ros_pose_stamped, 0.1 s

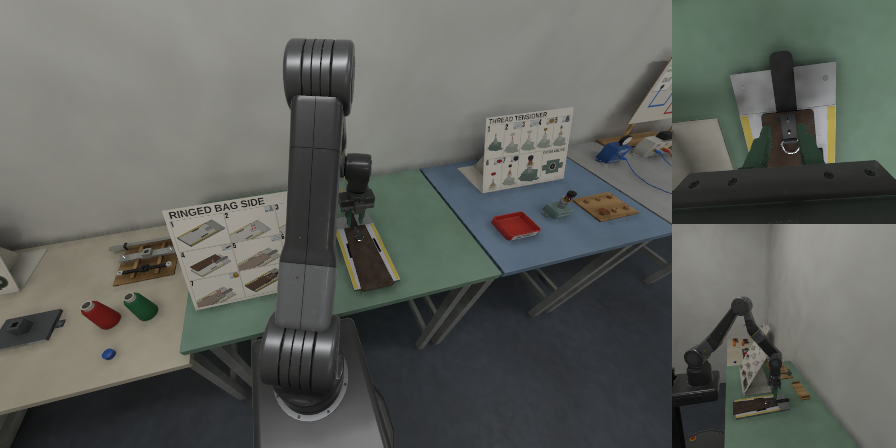R 502 -236 64, 0 1 -100, -3 -100 -1, 32. Base. Head -14 47. Camera -92 -21 721, 66 -16 -73, -24 -97 0
pose: {position: {x: 0.5017, y: -0.2360, z: 0.0636}, orientation: {x: -1.000, y: 0.014, z: -0.001, w: 0.003}}
gripper: {position: 0.0318}
base: {forward: 0.0000, left: 0.0000, turn_left: 0.000}
head: {pan: -0.244, tilt: 0.821}

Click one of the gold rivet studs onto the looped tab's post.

pose: {position: {x: 0.5398, y: -0.2161, z: 0.0718}, orientation: {x: -0.997, y: 0.071, z: -0.001, w: 0.003}}
gripper: {position: 0.0288}
base: {forward: -0.0001, left: 0.0001, turn_left: 0.000}
head: {pan: -0.245, tilt: 0.820}
